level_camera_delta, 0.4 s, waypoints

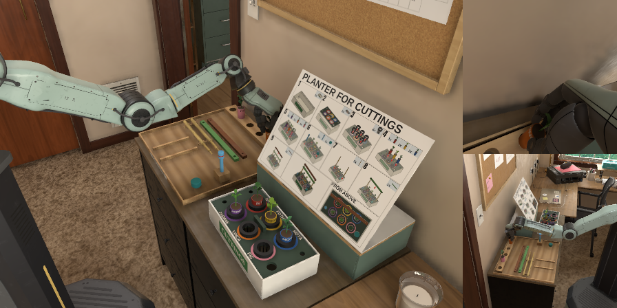R 116 759 1147, 5 100 -2, 92 -6 -38, 23, tips 20 35 149, 31 77 150, 8 77 150, -13 48 75. Base. Camera 1604, -1 60 80, 100 2 0

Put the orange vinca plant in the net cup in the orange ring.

R490464484500500500485t500506499i500495499m500496499r500501496 B500500500
